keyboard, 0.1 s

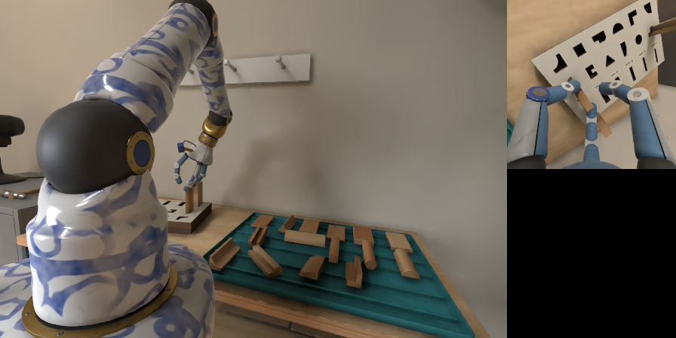R -218 178 815, -45 89 1, -38 -21 90, 35, tips 0 -28 146, 18 11 145, -24 14 146. Base. Camera 314, 0 15 99, 100 -3 0

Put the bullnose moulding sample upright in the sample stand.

> a1 f3 s1 x15
